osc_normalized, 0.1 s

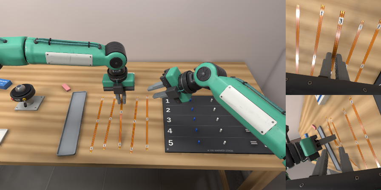R 576 -250 142, 23 77 -59, -17 -56 -81, 24. L 598 -120 59, 0 0 -100, 15 -99 0, 9. Camera 86 -294 610, 70 12 -70, 15 -99 -2

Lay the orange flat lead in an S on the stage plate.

[0.014, 0.003, 0.013, 0.061, -0.019, -0.006, 0.56, 0.001, 0.000, 0.130, 0.000, 0.000, -0.027, 0.87]
